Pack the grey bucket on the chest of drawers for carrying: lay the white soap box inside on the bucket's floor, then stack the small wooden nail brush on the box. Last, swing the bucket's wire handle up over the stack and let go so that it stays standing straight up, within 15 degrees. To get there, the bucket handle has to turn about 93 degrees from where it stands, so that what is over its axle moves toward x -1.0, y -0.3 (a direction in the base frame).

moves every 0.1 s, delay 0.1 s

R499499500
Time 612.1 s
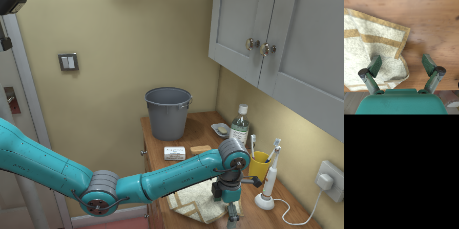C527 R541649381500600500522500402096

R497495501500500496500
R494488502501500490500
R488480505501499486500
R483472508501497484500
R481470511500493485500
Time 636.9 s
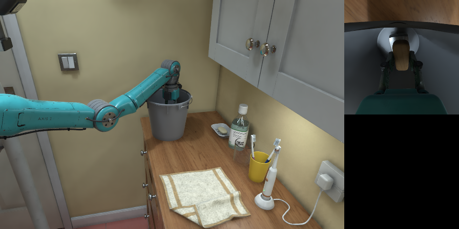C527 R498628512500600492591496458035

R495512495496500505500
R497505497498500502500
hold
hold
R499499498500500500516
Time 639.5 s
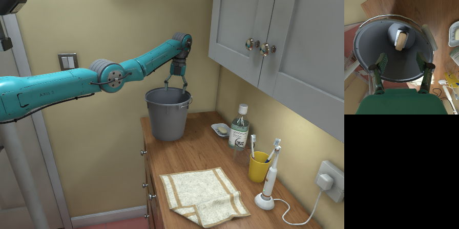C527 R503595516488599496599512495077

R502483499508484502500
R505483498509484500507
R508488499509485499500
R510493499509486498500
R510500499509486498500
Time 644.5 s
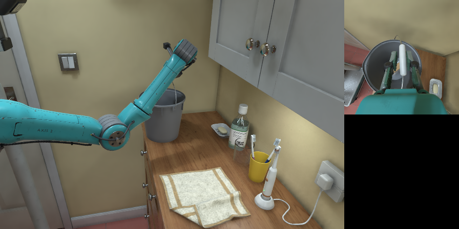C527 R491576508468564570585488551021

R488496493
R490497494
R494498496
hold
hold
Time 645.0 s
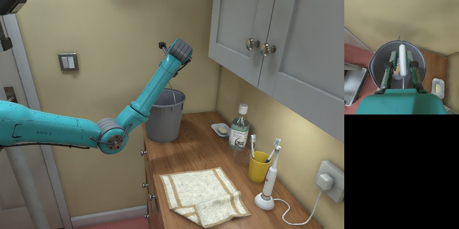C527 R487575506468564570585488551021

R499499499500500500534
hold
hold
hold
hold
hold
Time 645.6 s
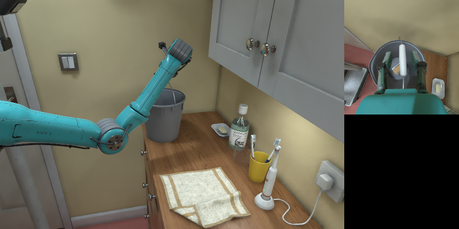C527 R486576506468564570585488551055

R499496500
R499488500501500498500
R499479499502500496500
R500474499502501492500
R502474499502501487503
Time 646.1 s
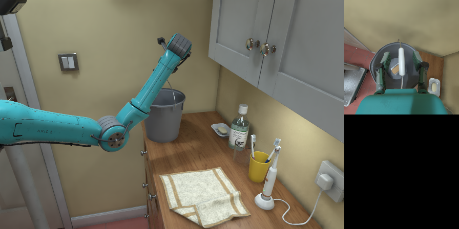C527 R487570506471564571585483550055

R507477498501501484500
R514482497499501484504
R521488497497502485500
R526494496495502485505
R529498496493502486500
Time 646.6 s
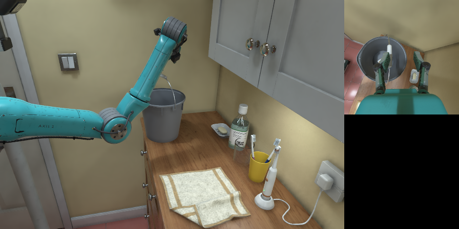C527 R495560505492571570578461549060

R530499496491502487500
R529499495490502488500
R528499495490502490500
R526499496492501494500
R522499496494501497500
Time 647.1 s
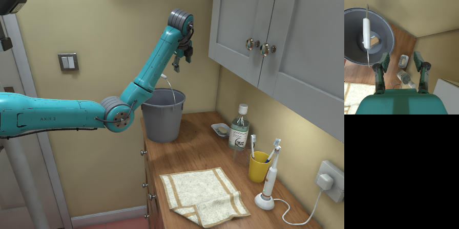C527 R511561503509581557570454555061

R513498497
hold
hold
hold
hold
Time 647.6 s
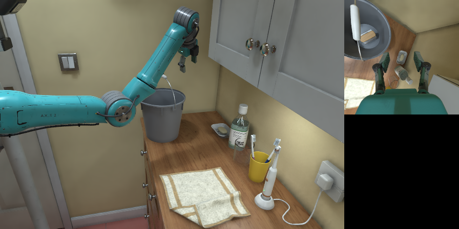C527 R516560503511583554569455556061

hold
hold
hold
hold
hold
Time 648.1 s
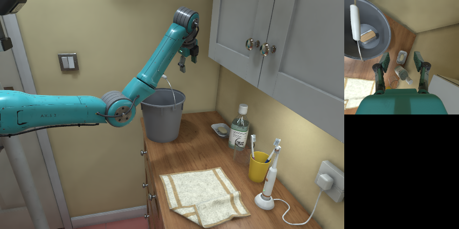C527 R516560503511583554570455556061

hold
hold
hold
hold
hold
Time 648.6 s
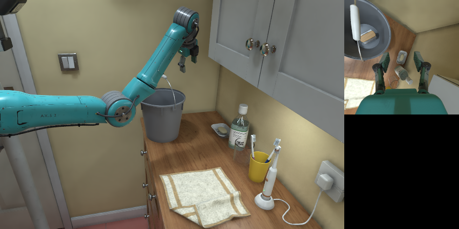C527 R516560503511583554570455556061

done
